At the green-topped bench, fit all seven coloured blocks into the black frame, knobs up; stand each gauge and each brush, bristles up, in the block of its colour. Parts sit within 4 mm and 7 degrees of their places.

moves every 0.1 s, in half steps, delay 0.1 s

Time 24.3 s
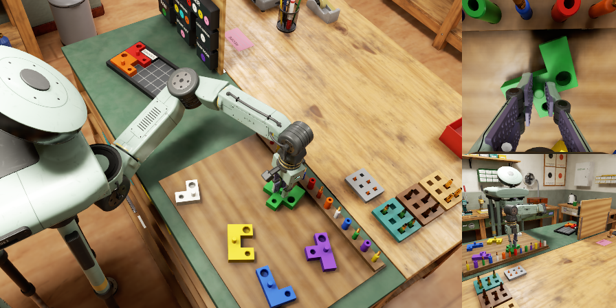C554 R551783423500600500553500415013e479734476

hold
hold
R499496502500502500496
R491482510500504500500
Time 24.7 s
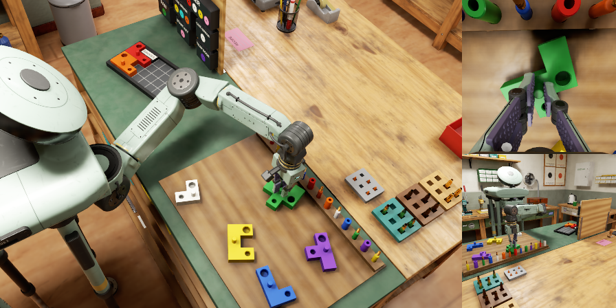C554 R551783423500600500552500415012e479735476

R478468522500508500500
R452466552500518500500
R428474580500528500500e418500558
R414484598500534500500e398510568
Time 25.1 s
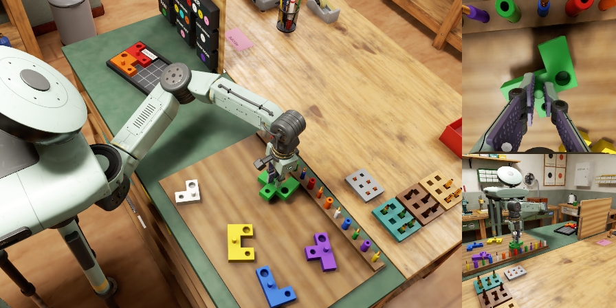C554 R542777433501600500542500409012e469734483

R408490603499538502500e392520566
R408494603499538502500e393528558
R407496604499536502500e392532549
R407496604501536503500e379510535
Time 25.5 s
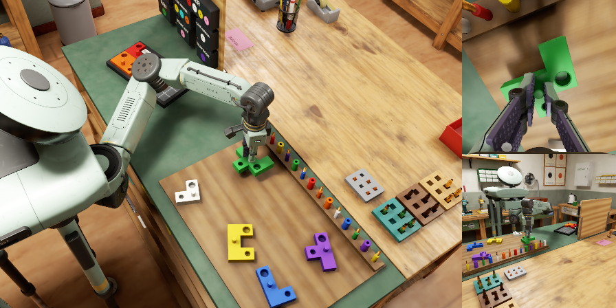C554 R523776454501600499516499401012e446739496

R405498606501538503500e374504524
R403496605501538503500e370494511
R406496602499538502500e375496502
R405496604499538502500e377490490
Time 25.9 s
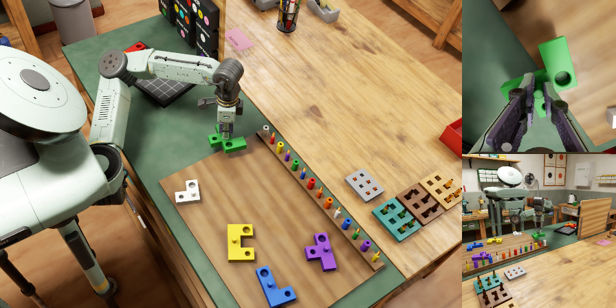C554 R503775475500600499490499401012e419739499

R405496604502538501500e385500486
R408496603502536501500e395498479
R407496604502538501500e405500475
R407496604502538501500e413494470
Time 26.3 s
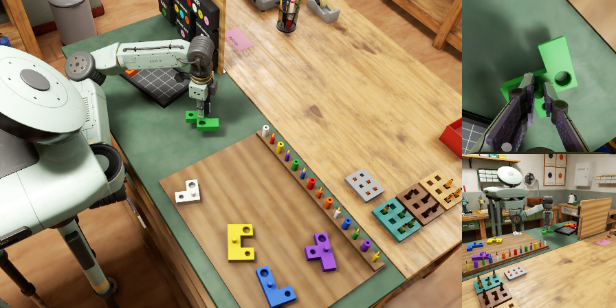C554 R484774496500600500464500407012e397739495

R405496604502538501500e423500471
R406496602499538502500e436492469
R405496604499538502500e447500474
R408496603502538501500e456492473
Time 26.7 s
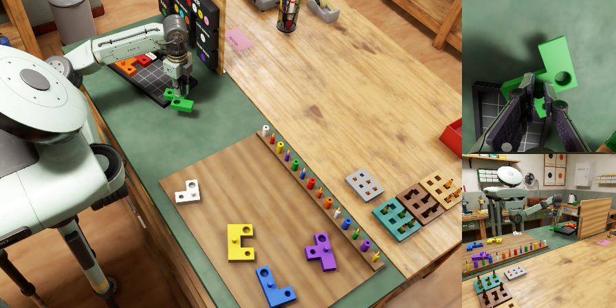C554 R462773520500600499438499422012e383739489

R408496603502538501500e465494478
R407496604502538501500e475504486
R412500602502536501500e486516498
R416506597502534501500e494512500
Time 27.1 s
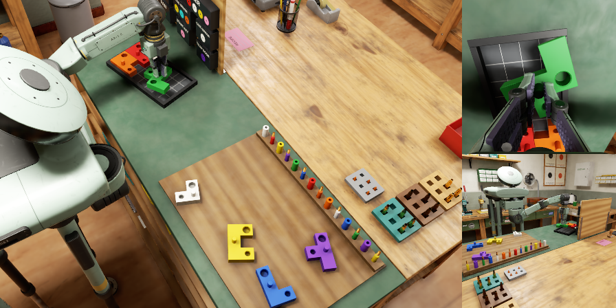C554 R445773539500600499421500439012e377740486

R427510582502530501500e497492495
R449516559502522501500e499492496
R472520535504512501500
R491518514502506501500
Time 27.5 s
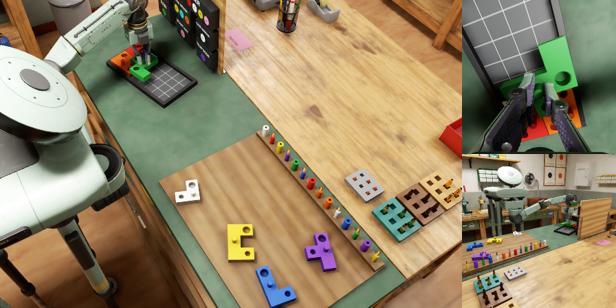C554 R433776551500600499412500452012e377740485

hold
hold
hold
hold
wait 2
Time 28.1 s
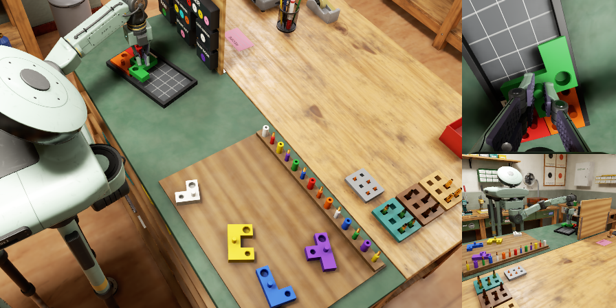C554 R433777552500600500412500453012e377740486

R503500499500502500500
R503506499
R502510501
R500512500
R500512500
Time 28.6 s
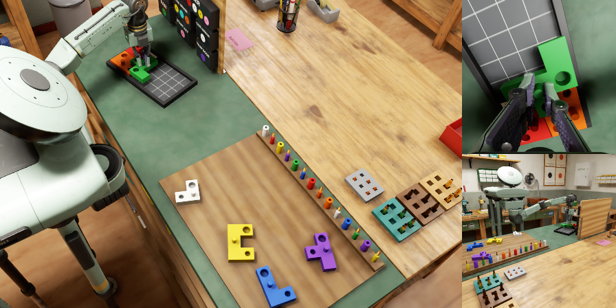C554 R433779552500600500411500454012e376741486

R498512499
R498512499
R500512500
R500512500
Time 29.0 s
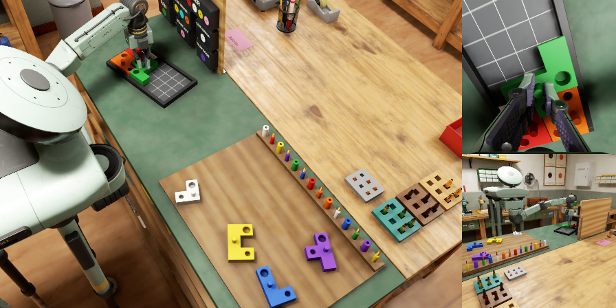C554 R433782552500600500411500454012e376743486

R499510502
R497508501
R500506500
hold
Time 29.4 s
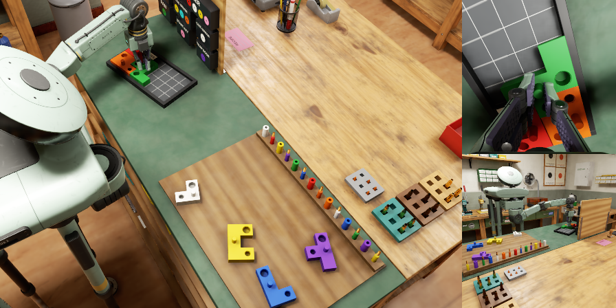C554 R433783552500600500411500454012e375744486

R500500500
hold
R500498500500500500510
R500498500500500500509
hold
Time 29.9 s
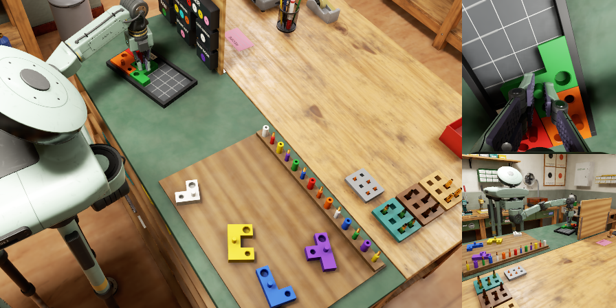C554 R433783552500600500411500454016e375744486

hold
R500492500
R501468498e506478496
R507450485e505468491
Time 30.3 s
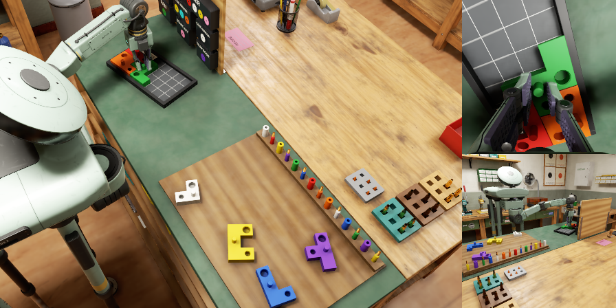C554 R433781552500600500411500454021e376742486

R517450455e493468483
R530466419e478478476
R541480392e469484471
R550488373500500500503e470484469
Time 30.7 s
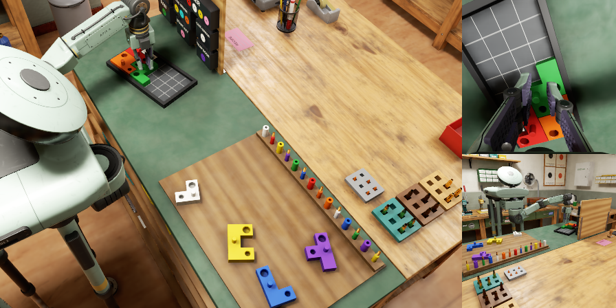C554 R439773538500600500411500454021e372737481

R552494365e475484473
R552496365498500499503e484482478
R552496365e491480482
R551498367e501480490
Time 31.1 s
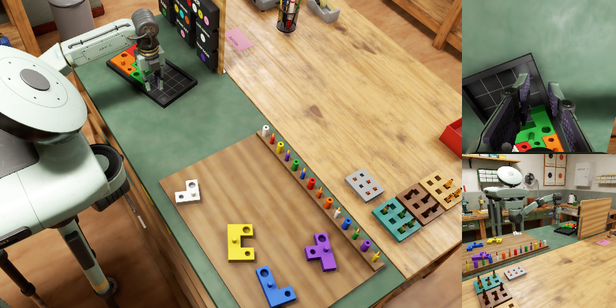C554 R449772510500600501411501454025e368733476

R550498367e509496505
R553498364498498499504e522500518
R553498364e536508533
R554496366496500499503e548494532
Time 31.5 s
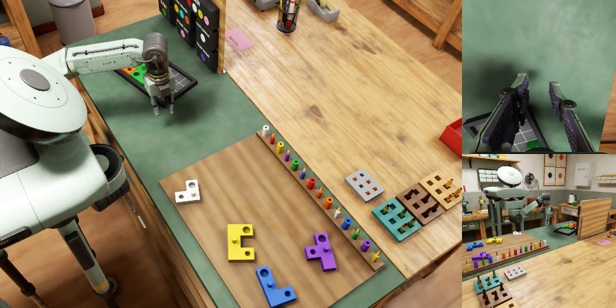C554 R461771479500600501412501453030e372732479

R551498367496500499500e565494540
R552498365e585494549
R553498364e604488548
R551498367e619482541
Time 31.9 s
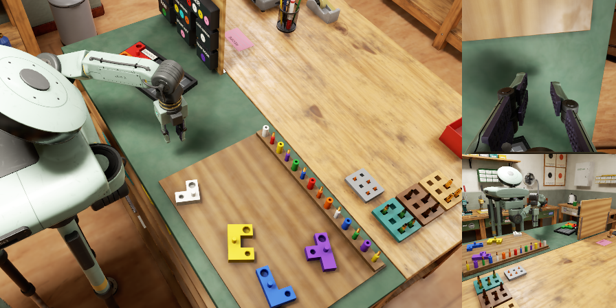C554 R472771452500600501412500453032e388729487

R552498365e641484537
R551500369e662494533
R548504379e669504523
R539512399e654514510
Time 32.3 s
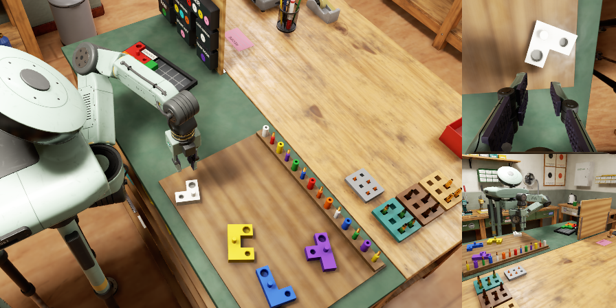C554 R481771427500600501412500453032e420726493

R529520431e610520504
R517522461e561514501
R507514485498498499500e521506500
hold
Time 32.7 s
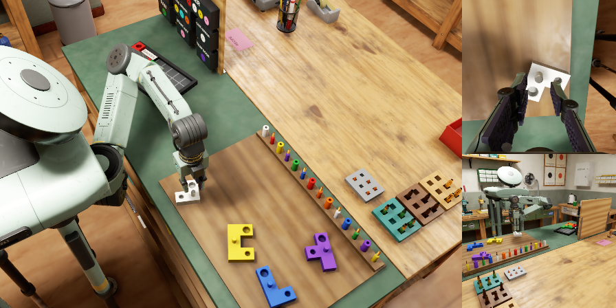C554 R484774419500600501412500452032e435728494

hold
hold
R501522498498498499496
R503542499
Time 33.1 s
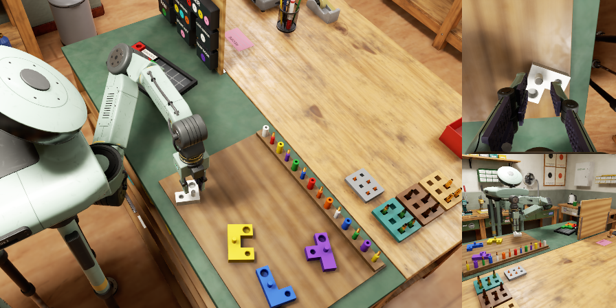C554 R484776419500600500412500452031e435729494

R502546501500498500500
R502534501500498500481
R500518500
hold
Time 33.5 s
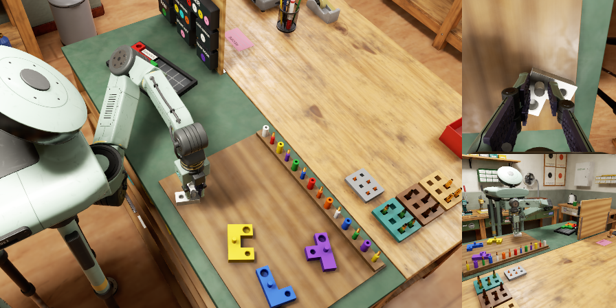C554 R485783419500600500413500451017e436732495

R500500500
hold
hold
R499496502500500500496
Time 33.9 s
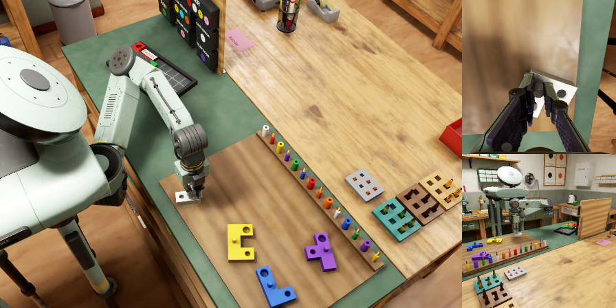C554 R485783419500600500413500451012e436732495

R498482512500498500500
R493468529500496500500e465500503
R484466568500492500500e428520515
R477472604500486500500e401542520
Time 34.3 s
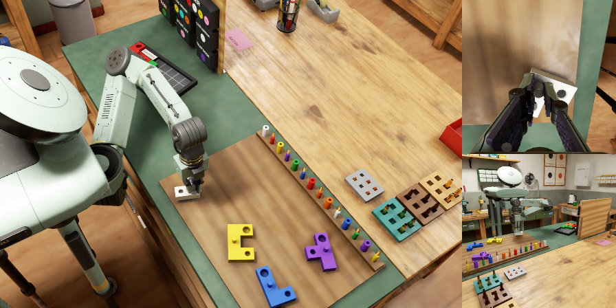C554 R483778426500600500414500448012e428733496

R472484625500482500500e380546514
R469490633501482503500e363520494
R468494632501482503500e364496473
R467494634504480501500e374484461
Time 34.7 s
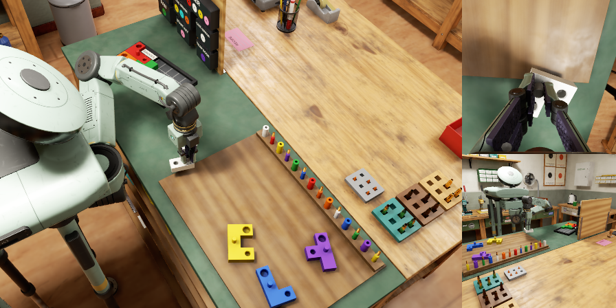C554 R477776453500600498422499438012e401739496

R469496635504480499500e401490462
R469496633502482501500e426500470
R469496635502482501500e437490467
R469496635502482501500e454490473
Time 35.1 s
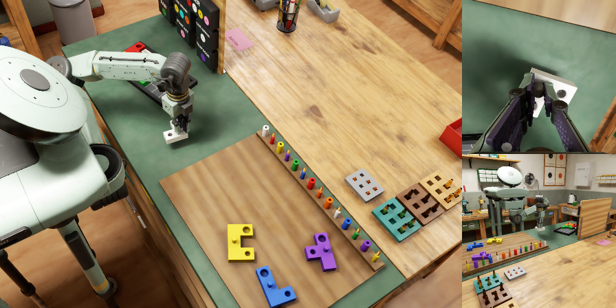C554 R470775484500600499432499426012e384738489

R469496635502482501500e471500484
R471496636502482501500e487508496
R470496639504480501500e497510503
R468496637504480501500e506508506
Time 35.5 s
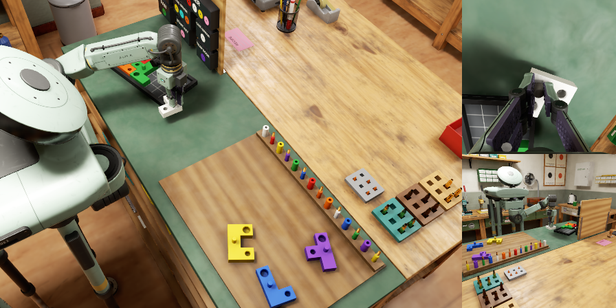C554 R464774508500600498441499419012e380739487

R469496635504482501500e514504509
R470498637502482501500e525504514
R470498637502482501500e534500517
R471500634504482501500e542498520
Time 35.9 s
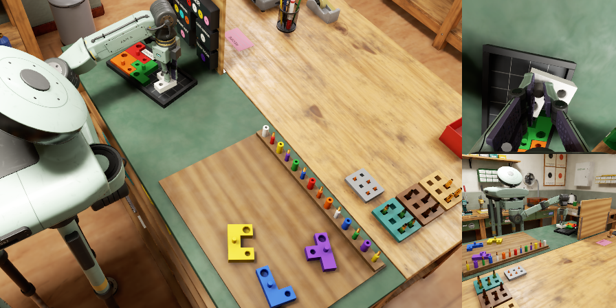C554 R457773535500600498452498412012e385740490

R472502625504482501500e548500522
R476508612504484501500e548500520
R484520577504490501500
R492524544504494501500
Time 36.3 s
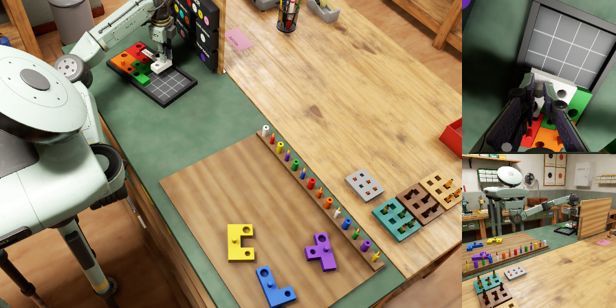C554 R452775558500600499462499407012e394741494

R498516518
R502506507
hold
hold
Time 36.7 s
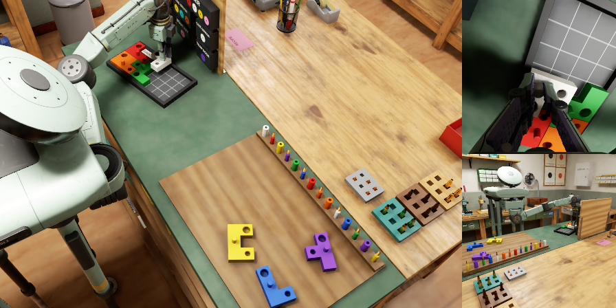C554 R452777560500600500463500407012e395742495

R500500500
R501500498
R501502498
R501506498
R500510500
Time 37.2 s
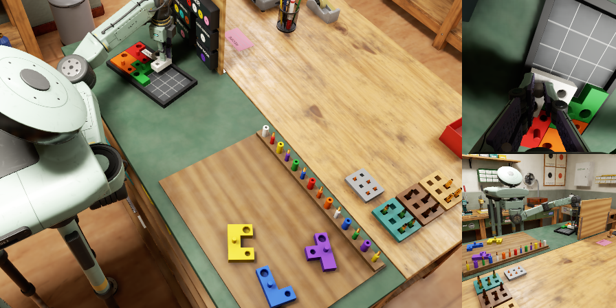C554 R452777559500600500463500407012e394742495

R500512500
R500512500
R500512500
R500512500
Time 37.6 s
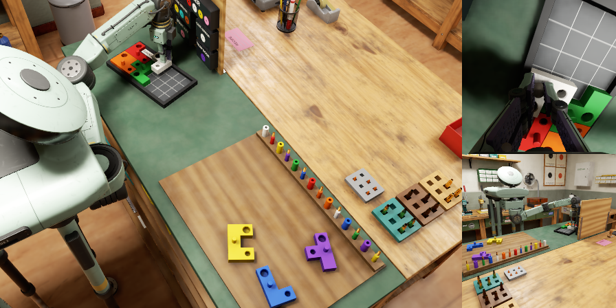C554 R452780559500600500463500407012e394744495

R500512500
R500512500
R500512500
R500512500
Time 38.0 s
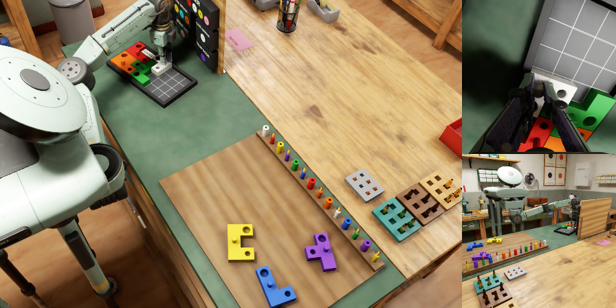C554 R452783559500600500463500407012e393745495

R499508502
hold
hold
hold
R500502500501498498510
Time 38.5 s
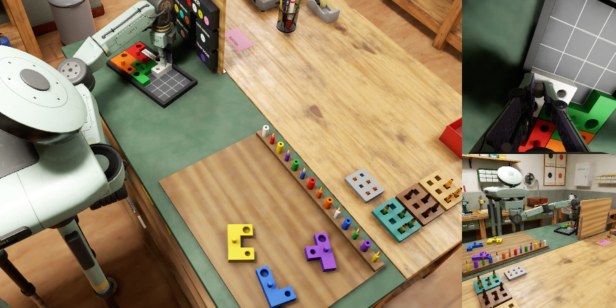C554 R452783560500600500463500407012e393746495

R500502500501498498509
R500502500500500500500
hold
R500484500
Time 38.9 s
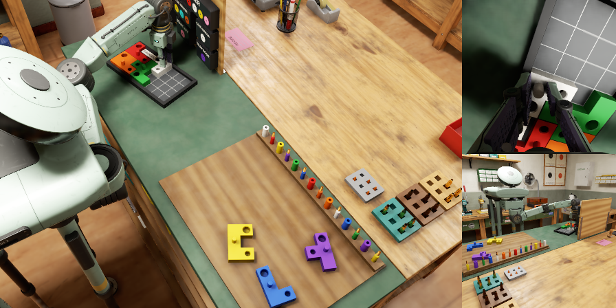C554 R452784560500600500463500407021e392746495

R500456500e511474497
R508440490e513464494
R517444474
R536460448500502500500
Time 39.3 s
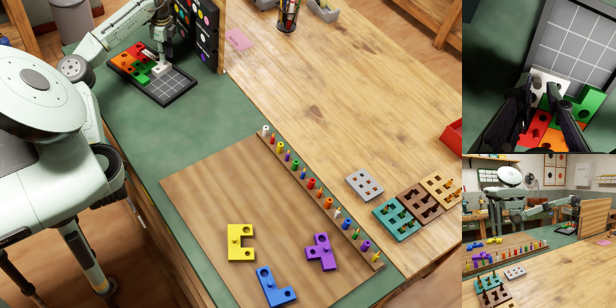C554 R453774557500600500463500407021e394741495

R559474416e494484492
R572486395500502500500e492484491
R579494387500504500500e501488496
R579498385498504499503e512490502
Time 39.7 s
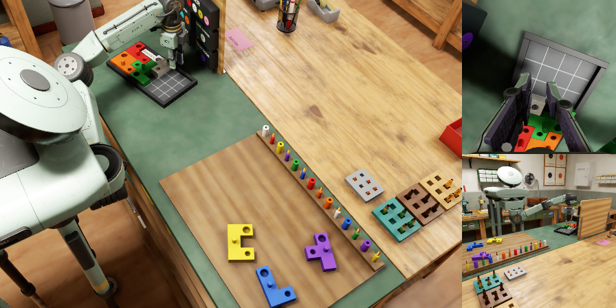C554 R469770535500600501461501408021e393737493

R582500384e520488502
R582500384498502499500e532484504
R580500383498504499500e540486507
R582500384e548484507
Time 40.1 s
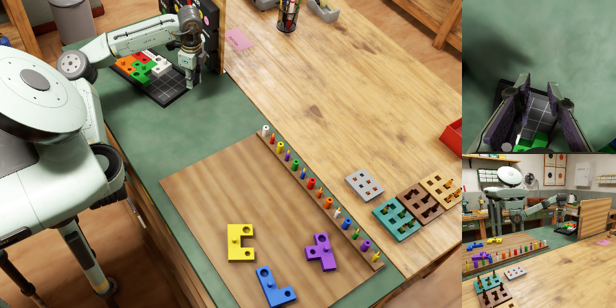C554 R483770514500600501459501409024e399734494

R582500384498504499500e557480506
R582500384498504499503e566478505
R581500385e573478503
R582500384498502499504e580476499
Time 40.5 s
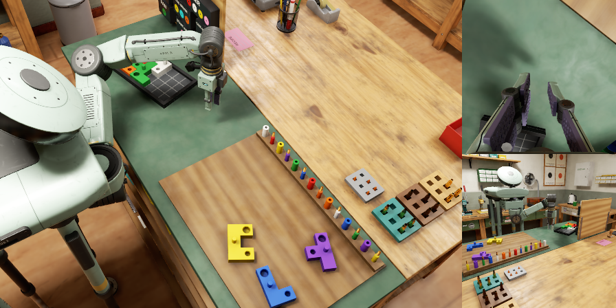C554 R500770490500600501457500410027e412730494

R579500385498504499500e590490500
R580500383e602506502
R579500385e605502494
R581500385498502499500e611498483
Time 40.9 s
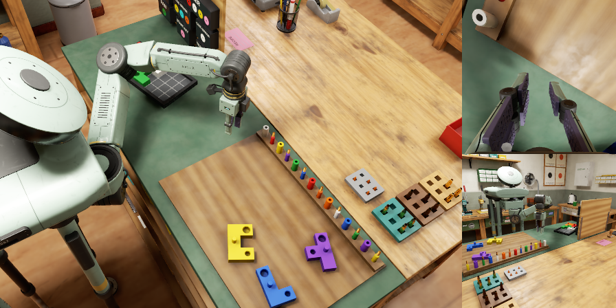C554 R516770466499600500456500410028e433728494

R582500384499504497500e621510478
R579500387501504498503e615510470
R579500385500504500500e613496455
R579500387498504499503e605486442
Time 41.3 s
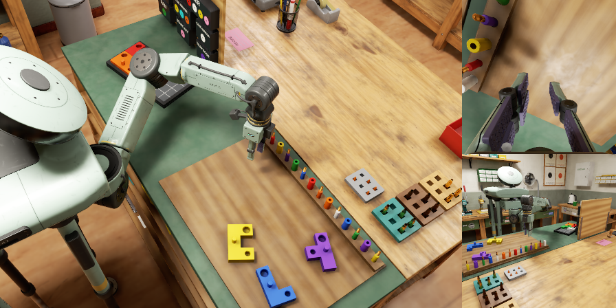C554 R533770443499600501453500412031e457728487

R582498384499504497500e609502436
R579500387e610520433
R578502389501502498500e605518423
R581502385e595508409
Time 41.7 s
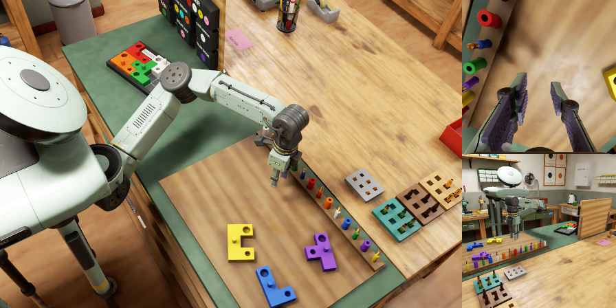C554 R552770416499600500451500413032e480730472

R581500385499504497500e588502398
R579500387499504497500e577504392
R581500387499504497500e572508381
R578504391e563512376
